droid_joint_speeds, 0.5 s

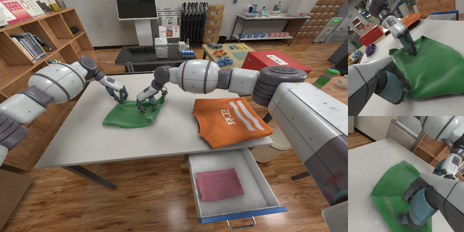R joints 110 25 -93 85 101 -49 -34, 747 102 829, 0 0 -100, 6 100 0, 33, tips 22 31 153, 30 85 155, 6 85 155. L joints 99 40 -68 59 108 -82 -80, 850 289 834, 0 1 -100, 7 100 1, 0, tips 21 -45 154, 30 -66 156, 5 -65 154. Torso joints 402. Base. Head -6 49. Camera 225 -8 1350, 66 -6 -75, -10 -100 0

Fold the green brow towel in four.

[-0.01, 0.00, 0.00, 0.00, 0.00, 0.00, -0.01, 0.78, 0.000, 0.009, 0.000, 0.000, -0.011, 0.000, 0.000, -0.009, 0.001, 0.00, 0.00, 0.00, 0.00, 0.00, 0.00, 0.00, 1.00, 0.000, 0.000, 0.000, 0.000, 0.000, 0.000, 0.000, 0.000, 0.000, 0.000, 0.000, 0.000, 0.000, 0.00, 0.00]
